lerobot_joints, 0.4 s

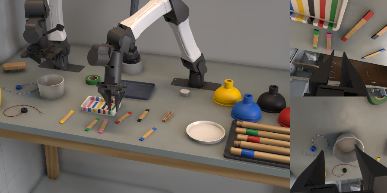R joints 12 -1 107 77 90 13, 266 -247 116, -5 -1 -100, 1 100 -1, 75. L joints 33 26 87 47 106 35, 437 80 57, 42 5 -91, -9 100 1, 22. Camera 1811 597 890, -85 -25 -47, -28 96 0
{"right_j1.pos": 11.8, "right_j2.pos": -0.9, "right_j3.pos": 107.3, "right_j4.pos": 76.5, "right_j5.pos": 90.1, "right_j6.pos": 12.5, "right_grip.pos": 100, "left_j1.pos": 33.1, "left_j2.pos": 26.4, "left_j3.pos": 87.0, "left_j4.pos": 46.7, "left_j5.pos": 105.7, "left_j6.pos": 35.3, "left_grip.pos": 29}

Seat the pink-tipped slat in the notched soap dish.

{"right_j1.pos": 11.4, "right_j2.pos": -0.9, "right_j3.pos": 107.5, "right_j4.pos": 76.3, "right_j5.pos": 90.1, "right_j6.pos": 11.9, "right_grip.pos": 100, "left_j1.pos": 36.7, "left_j2.pos": 29.8, "left_j3.pos": 88.3, "left_j4.pos": 39.8, "left_j5.pos": 109.5, "left_j6.pos": 38.4, "left_grip.pos": 29}
